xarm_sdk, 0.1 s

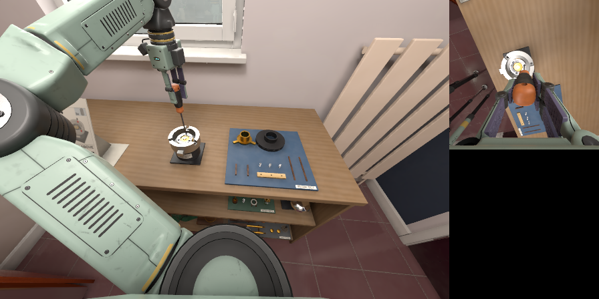R 702 167 272, 0 0 -100, 94 -34 0, 31. Base. Camera 235 1 521, 67 1 -74, 1 -100 0
arm.set_servo_cartesian([701.6, 166.5, 271.5, -179.9, -0.1, 70.2])
arm.set_gripper_position(219)
base.move(0.0, 0.0, 0.0)

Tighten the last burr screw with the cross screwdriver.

arm.set_servo_cartesian([702.6, 166.5, 270.5, -179.9, -0.1, 98.7])
arm.set_gripper_position(152)
base.move(-0.1, -0.1, 0.0)
